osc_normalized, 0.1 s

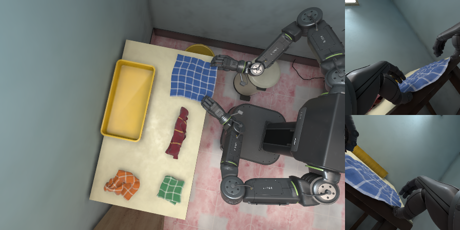R 529 -229 21, 73 3 -69, 68 3 73, 31, tips 13 17 104, 17 61 105, 4 61 105, -10 61 102, -23 66 92. L 517 -51 20, 59 -47 -66, -65 20 -73, 32, tips 13 -16 104, 17 -61 105, 4 -61 105, -11 -62 102, -23 -64 92. Base. Camera 650 147 995, 2 -7 -100, -96 -27 0

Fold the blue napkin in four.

[0.000, 0.000, 0.000, 0.000, 0.000, 0.000, 0.41, 0.000, 0.007, 0.000, 0.000, -0.007, 0.000, 0.000, -0.010, 0.000, 0.000, -0.010, 0.000, 0.000, -0.006, 0.000, 0.000, 0.000, 0.000, 0.000, 0.000, 0.000, 0.33, 0.001, 0.008, 0.001, 0.000, 0.010, 0.000, 0.000, 0.010, 0.000, 0.000, 0.010, 0.000, 0.000, 0.008, 0.000, 0.000, 0.000, 0.000]
